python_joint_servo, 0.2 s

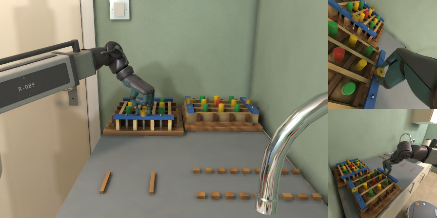R joints -35 99 54 -32 -80 60, 588 268 1012, 0 0 -100, 91 -43 0, 7, tips 15 28 122, 16 65 123, 6 35 84, -8 31 76, -18 32 68. Torso joints 629. Base. Camera 367 -769 1338, 26 92 -29, 96 -27 1
arm.servo_j([-0.609, 1.728, 0.054, -0.557, -1.403, 1.049])
arm.gripper.move(0.007)
arm.move_thumb(0.015, 0.028, 0.122)
arm.move_index(0.016, 0.065, 0.123)
arm.move_middle(0.006, 0.035, 0.084)
arm.move_ring(-0.008, 0.031, 0.076)
arm.move_little(-0.018, 0.032, 0.068)
torso.move(0.629)
base.move(0.000, 0.000, 0.000)

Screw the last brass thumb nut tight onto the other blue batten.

arm.gripper.move(0.000)
arm.move_thumb(0.020, 0.063, 0.105)
arm.move_index(0.022, 0.032, 0.110)
arm.move_middle(0.006, 0.033, 0.080)
arm.move_ring(-0.008, 0.030, 0.072)
arm.move_little(-0.016, 0.031, 0.064)
